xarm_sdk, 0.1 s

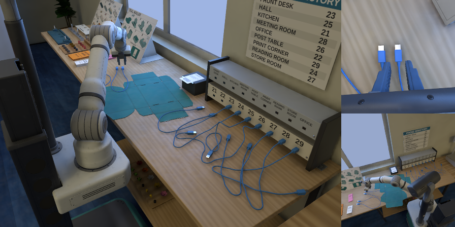R 482 663 55, 16 38 -91, 92 -38 0, 25. Base. Camera -147 -878 745, 45 71 -55, 84 -54 0
arm.set_servo_cartesian([482.4, 662.9, 55.2, -179.9, -24.1, 67.3])
arm.set_gripper_position(191)
base.move(0.0, 0.0, 0.0)

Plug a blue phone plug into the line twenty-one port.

arm.set_servo_cartesian([483.5, 665.4, 51.5, -179.9, -24.4, 67.3])
base.move(-0.1, 0.0, 0.0)
